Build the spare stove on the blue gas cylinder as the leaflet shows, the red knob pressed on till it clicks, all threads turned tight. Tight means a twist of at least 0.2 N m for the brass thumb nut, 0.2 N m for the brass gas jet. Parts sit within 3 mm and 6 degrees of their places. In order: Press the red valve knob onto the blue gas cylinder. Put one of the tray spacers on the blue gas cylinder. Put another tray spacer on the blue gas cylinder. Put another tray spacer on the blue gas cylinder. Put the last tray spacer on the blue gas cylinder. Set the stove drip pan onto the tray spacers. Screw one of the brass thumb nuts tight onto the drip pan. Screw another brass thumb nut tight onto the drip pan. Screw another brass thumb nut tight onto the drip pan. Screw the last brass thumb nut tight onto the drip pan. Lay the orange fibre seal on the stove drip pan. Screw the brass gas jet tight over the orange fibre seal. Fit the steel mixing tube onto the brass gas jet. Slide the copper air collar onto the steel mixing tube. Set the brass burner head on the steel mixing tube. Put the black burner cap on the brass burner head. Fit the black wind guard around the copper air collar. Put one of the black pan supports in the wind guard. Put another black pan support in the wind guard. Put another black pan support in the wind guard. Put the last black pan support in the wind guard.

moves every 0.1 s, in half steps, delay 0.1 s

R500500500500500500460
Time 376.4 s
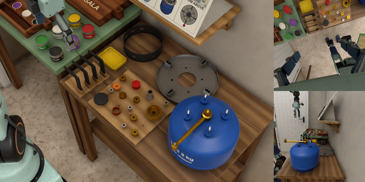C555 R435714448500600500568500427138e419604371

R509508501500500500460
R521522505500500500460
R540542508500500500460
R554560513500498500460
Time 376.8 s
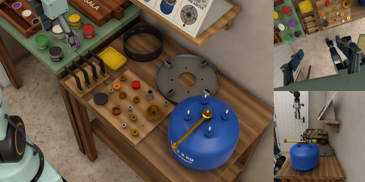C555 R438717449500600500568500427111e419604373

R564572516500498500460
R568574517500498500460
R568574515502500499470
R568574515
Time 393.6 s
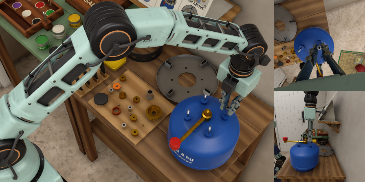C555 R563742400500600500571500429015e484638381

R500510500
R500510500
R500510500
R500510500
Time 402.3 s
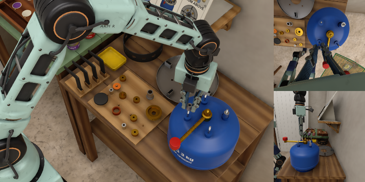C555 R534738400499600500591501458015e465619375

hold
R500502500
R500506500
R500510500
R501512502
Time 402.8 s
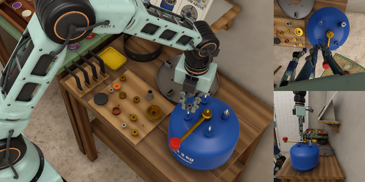C555 R534739400500600500591501458015e466619375

R501510502
R500510500
R500510500
R500510500
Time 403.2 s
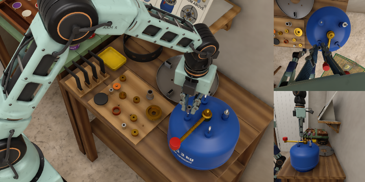C555 R534741400499600500591501458015e467620375

R500510500
R500510500
R500510500
R500510500
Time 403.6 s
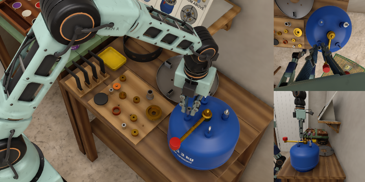C555 R535743400500600500591500458015e468620376

R500510500
R500510500
R500510500
R500510500
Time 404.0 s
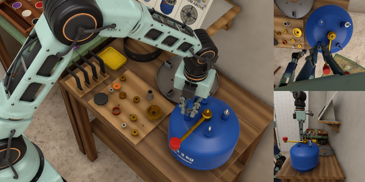C555 R534746400499600500591501458015e469621376

R500510500
R500510500
R500512500
R500512500
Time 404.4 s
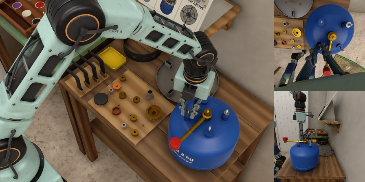C555 R535748400499600500591501458015e470622377

R500508500
hold
hold
R500500500500500500511
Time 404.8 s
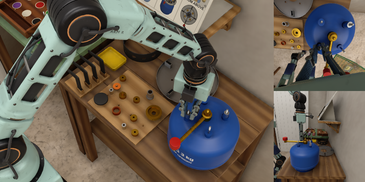C555 R535749400500600500591500458015e470623377

hold
hold
hold
R500488500
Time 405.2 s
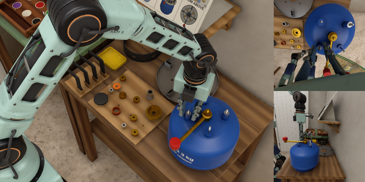C555 R534749400500600500591501458026e470623377

R500468500
R498448501
R494438502
R484450504500502500500
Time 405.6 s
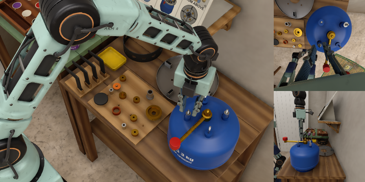C555 R534741400500600500591500458026e467620375

R468476510500506500500
R446508516498510501503
R428536523498512501500e469490518
R418554527500514500500e473494523
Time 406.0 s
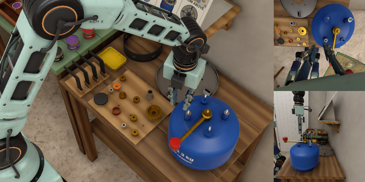C555 R525738403500600500588500453029e461616375

R418564525501514502500e481500524
R423572523501514502500
R428576523500516500500
R429578523500516500500
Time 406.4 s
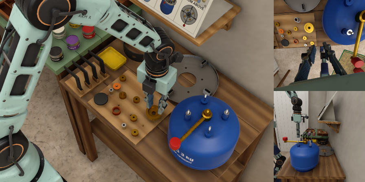C555 R508753408500600500583500444029e456616380

R429582523500514500500
R433580521501514502500
R433580521501514502500
R441574518502514499500
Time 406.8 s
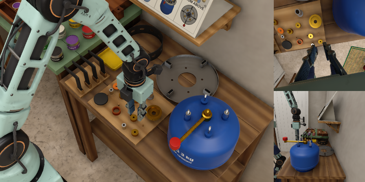C555 R493771413499600499576500434029e458621390

R452566514502512499500
R467554508
R483538506500502500500
R494522502
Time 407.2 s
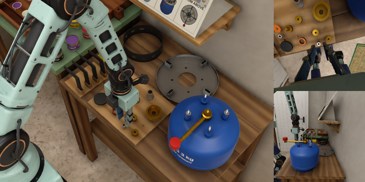C555 R483785416500600499571500429029e461631401

R498508501
hold
R500500500
hold
hold
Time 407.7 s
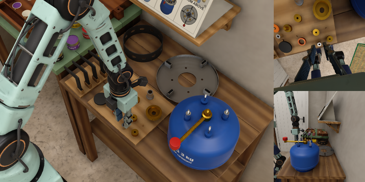C555 R483786416500600500571500429029e461631401

R500518500
R500538500
R500540500
R500530500
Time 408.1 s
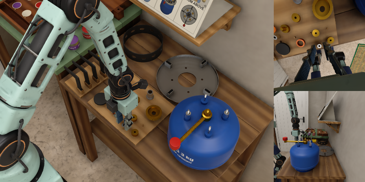C555 R483791416500600499571500429029e464635403

R501516502
hold
R500500500
R499498498500500500471
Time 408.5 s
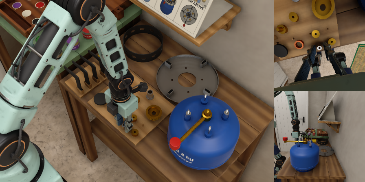C555 R483794416500600500571500429029e466638404

hold
R500500500
hold
hold
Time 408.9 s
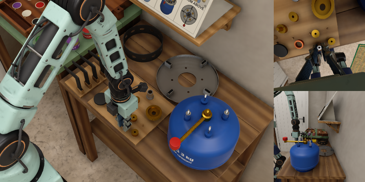C555 R483794416500600500571500429015e466638404

hold
R500480500
R503458501
R513438499
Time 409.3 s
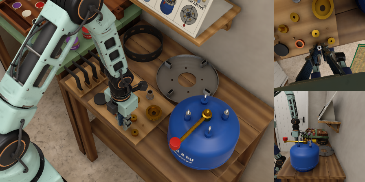C555 R483791416500600500571500429015e465637404

R525428499
R544424498
R563424497
R572426498
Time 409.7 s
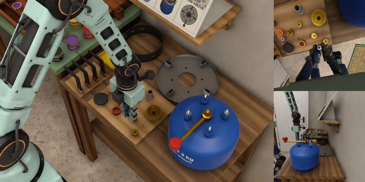C555 R490776416500600500571500429015e459626397

R576424497
R574426497
R574428497
R572430498
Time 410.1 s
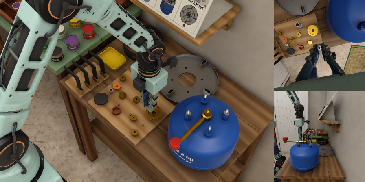C555 R507759415500600500571500429015e458621389

R577428499
R577432499
R578438498
R585442498
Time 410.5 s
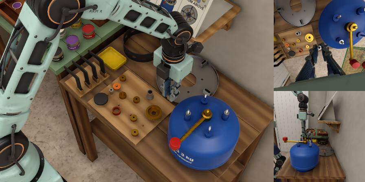C555 R523744415499600500571500429015e460619385

R589448498
R585462498
R575478499
R556498500
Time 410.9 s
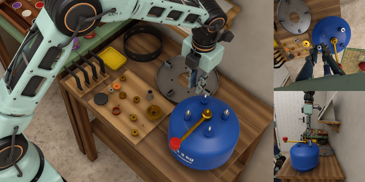C555 R542733414499600500571500429015e467624384

R540514499
R522522500
R507524502
hold
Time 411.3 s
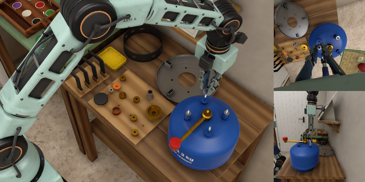C555 R549736414499600500571500429015e474630385

R498506501
hold
hold
R500502500
R500506500
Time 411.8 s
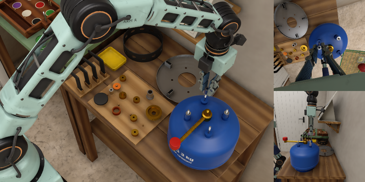C555 R549738414500600500571500429015e474631385

R500510500
R500510500
R500510500
R500510500
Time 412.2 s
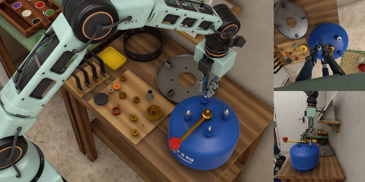C555 R549740414500600500571500429015e475631386

R500510500
R500510500
R500510500
R500510500
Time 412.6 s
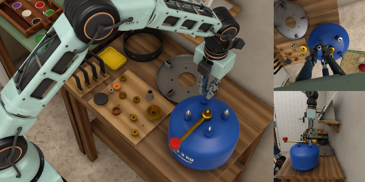C555 R549742414500600500571500429015e475632386

R500510500
R500512500
R500512500
R499510498
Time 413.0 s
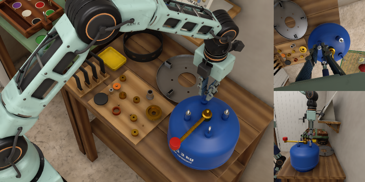C555 R549744414500600500571500429015e476633386

R499510498
R500510500
R500510500e501506508
R500510500
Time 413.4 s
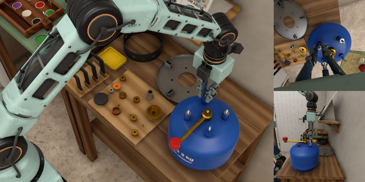C555 R549747414500600500571500429015e476634387

R500510500
R500510500
R500508500
hold
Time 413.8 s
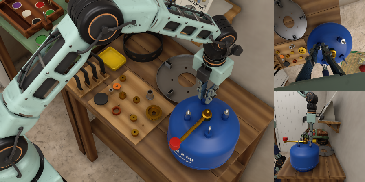C555 R549749414500600500571500429015e477635388

hold
R500500500500500500511
hold
hold
hold
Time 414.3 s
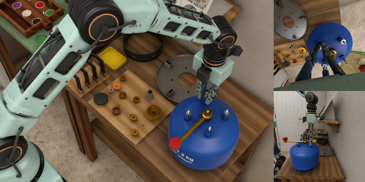C555 R549749414500600500571500429021e477635388

R500498500
R500478500
R498456501
R494440502
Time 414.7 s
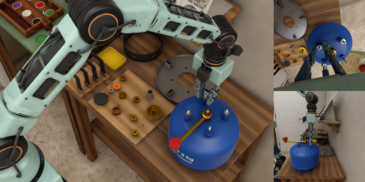C555 R549746414500600500571500429026e475633387

R488440507
R464464518500498500500
R439492530
R421512541500496500500
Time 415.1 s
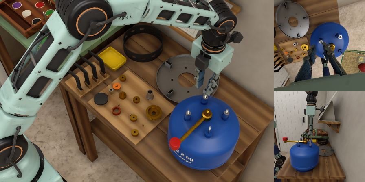C555 R545736416500600500571500430026e471628386

R411524547501494502500
R407536548499494503500
R412542544498494501500
R416548543500494500500
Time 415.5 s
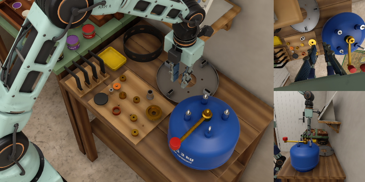C555 R526741426499600500574500432026e462623389

R418554542500494500500
R418560542501494502500
R421560541501494502500
R419562540500496500500
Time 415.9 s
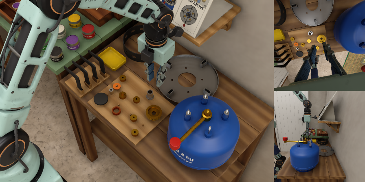C555 R508753435500600500577500436026e456623395

R420562541500496500500
R420562541500494500500
R421562541500494500500
R421562541503494501500
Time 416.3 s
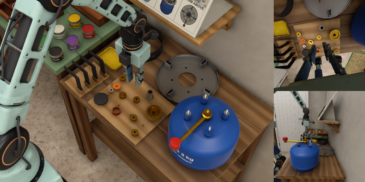C555 R491766444500600499579500439026e452628404

R424560537503494501500
R437556531
R450550526500498500500
R470540518500498500500
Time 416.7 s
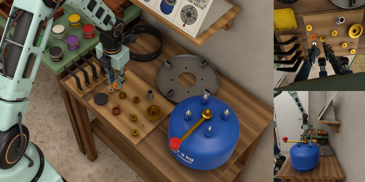C555 R475779452500600500581500442026e447635413

R490528506
R498514501
hold
hold
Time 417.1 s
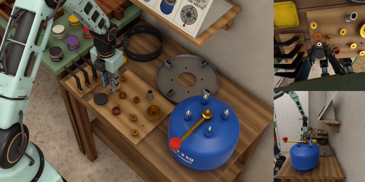C555 R471786454500600499582500442026e446639417

hold
R500512500
R500524500
R500532500
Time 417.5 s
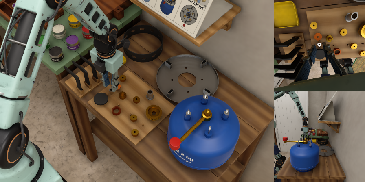C555 R471788454500600499582500442026e447640418

R500530500
R500526500
R500516500
R500508500
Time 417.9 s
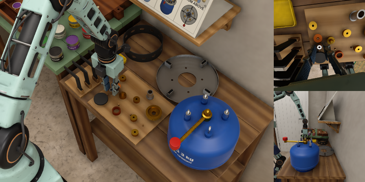C555 R471794454499600499582500442026e448645420

hold
hold
R500500500500500500474
hold
hold
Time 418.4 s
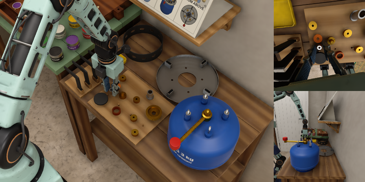C555 R471794454500600500582500442024e448645421

hold
hold
hold
R500478500
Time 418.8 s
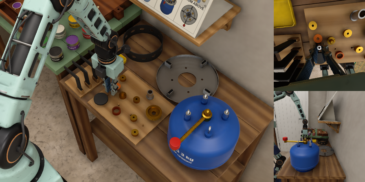C555 R471794454500600499582500442014e448645421

R503454497e483464483
R513436484
R526428473
R544430453
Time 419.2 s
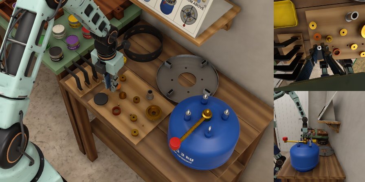C555 R472786453500600500582500442014e446639417

R556438440
R560444434
R564442433
R562442433
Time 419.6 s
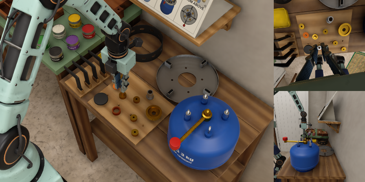C555 R483771441500600500582500442014e450628404

R562440433
R562442431
R562442433
R564442433
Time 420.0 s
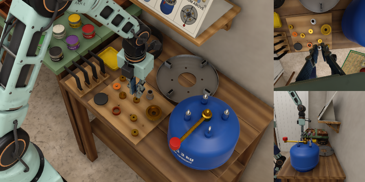C555 R497759426499600500582501442014e453620391

R564442433
R564446437
R569446435
R574452435
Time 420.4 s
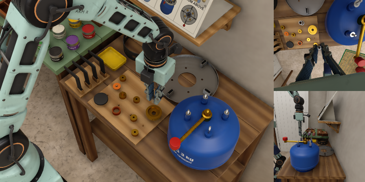C555 R511746412499600500582501442014e455615380

R577458438
R580466440
R583472443
R586480446
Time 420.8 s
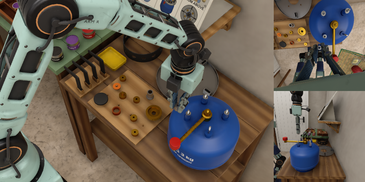C555 R528736398499600500582501442014e460615374

R584488451
R569502463
R552512474
R529522487
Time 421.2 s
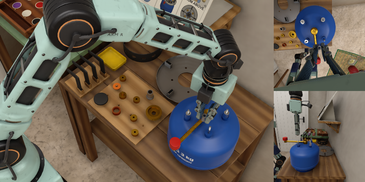C555 R546734386498600500582501442014e472622371

R509524496
R500514500
R500504500
hold
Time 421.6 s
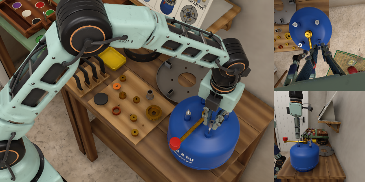C555 R549738385499600500582501442014e474624371

hold
R501502502
R501506502
R499510503
R498512501
